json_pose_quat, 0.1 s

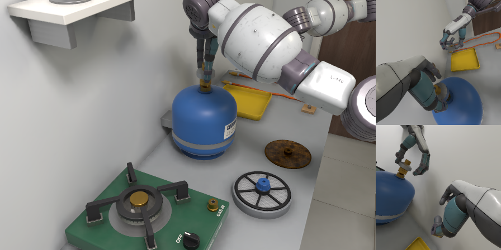R 840 -84 227, 49 20 -85, 78 32 53, 23, tips 24 28 133, 25 88 135, 8 54 93. L 884 143 279, 0 0 -100, -37 93 0, 70, tips 20 -7 153, 34 -98 155, 9 -98 155. Base. Camera 641 1061 700, 26 -79 -55, -95 -31 1
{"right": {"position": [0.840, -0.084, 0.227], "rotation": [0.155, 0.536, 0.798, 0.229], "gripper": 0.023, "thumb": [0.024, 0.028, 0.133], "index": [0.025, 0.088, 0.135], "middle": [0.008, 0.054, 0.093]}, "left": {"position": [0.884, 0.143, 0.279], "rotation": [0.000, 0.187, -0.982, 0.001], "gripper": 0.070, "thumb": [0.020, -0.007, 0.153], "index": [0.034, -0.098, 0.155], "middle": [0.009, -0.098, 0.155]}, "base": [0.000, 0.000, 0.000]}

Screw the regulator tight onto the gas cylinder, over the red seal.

{"right": {"position": [0.841, -0.084, 0.226], "rotation": [0.154, 0.535, 0.798, 0.228], "thumb": [0.024, 0.027, 0.132], "middle": [0.009, 0.054, 0.093]}, "left": {"position": [0.885, 0.142, 0.279], "rotation": [-0.001, 0.186, -0.983, 0.002], "gripper": 0.053, "thumb": [0.016, -0.020, 0.152]}}
